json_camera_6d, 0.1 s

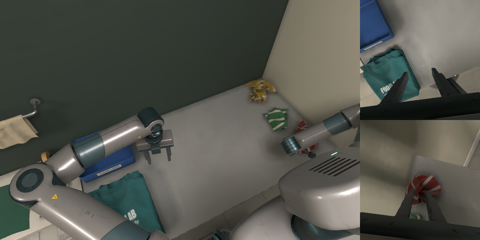R 672 122 1173, 66 3 76, -50 77 40, 33. L -85 161 891, 4 61 79, 99 -15 7, 70. Base. Camera 1119, -4 -61 -79
{"right": {"position": [0.672, 0.122, 1.173], "rotation": [0.566, 0.642, -0.517, -0.501, 0.766, 0.404], "gripper": 0.033}, "left": {"position": [-0.085, 0.161, 0.891], "rotation": [-0.167, -0.778, 0.606, 0.985, -0.155, 0.073], "gripper": 0.070}, "base": [0.000, 0.000, 0.000]}

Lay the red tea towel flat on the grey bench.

{"right": {"position": [0.686, 0.125, 1.188], "rotation": [0.567, 0.643, -0.515, -0.501, 0.765, 0.404], "gripper": 0.033}, "left": {"position": [-0.086, 0.160, 0.891], "rotation": [-0.167, -0.778, 0.606, 0.985, -0.154, 0.073], "gripper": 0.070}, "base": [0.000, 0.000, 0.000]}
